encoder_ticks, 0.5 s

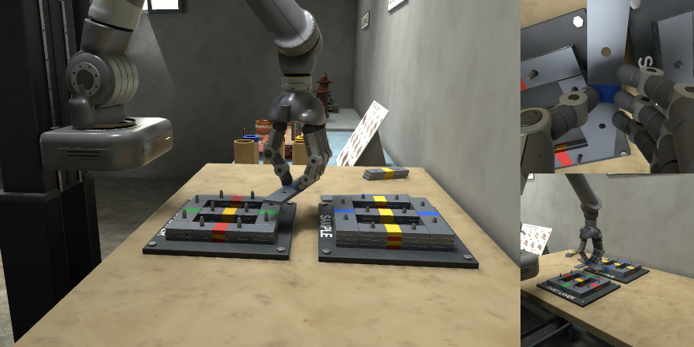R joints 8 17 3 124 -13 45 2, 485 -44 99, 0 0 -100, 95 -32 0, 15, tips 0 -21 176, 30 18 178, 0 18 178, -30 18 178. Torso joints 771. Base. Camera 531 -979 334, -12 96 -24, 99 13 -1
2143,2236,2079,3465,1900,2561,2073,15,0,-21,176,30,18,178,0,18,178,-30,18,178,771,0,0,2048

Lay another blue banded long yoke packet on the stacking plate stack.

2248,2196,2093,3534,1909,2529,1778,0,0,2,166,30,6,174,0,6,173,-30,6,173,772,0,0,2048
